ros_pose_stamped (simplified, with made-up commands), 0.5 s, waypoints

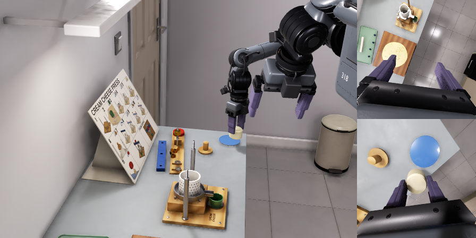R 243 -534 93, 0 0 -100, -79 -61 0, 47. L 379 173 504, 1 -35 -94, -99 9 -4, 94. Base. Camera 729 1018 907, -14 -89 -44, -99 15 3
right_pose: {position: {x: 0.2430, y: -0.5337, z: 0.0928}, orientation: {x: 0.897, y: -0.442, z: -0.001, w: 0.002}}
right_gripper: {position: 0.0475}
left_pose: {position: {x: 0.3786, y: 0.1727, z: 0.5036}, orientation: {x: 0.659, y: -0.730, z: 0.136, w: 0.117}}
left_gripper: {position: 0.0940}
base: {forward: 0.0000, left: 0.0000, turn_left: 0.000}

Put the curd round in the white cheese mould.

right_pose: {position: {x: 0.2844, y: -0.3640, z: 0.1481}, orientation: {x: 0.968, y: -0.250, z: -0.001, w: -0.002}}
right_gripper: {position: 0.0471}
left_pose: {position: {x: 0.3786, y: 0.1727, z: 0.5038}, orientation: {x: 0.659, y: -0.730, z: 0.136, w: 0.117}}
base: {forward: 0.0001, left: 0.0001, turn_left: 0.000}
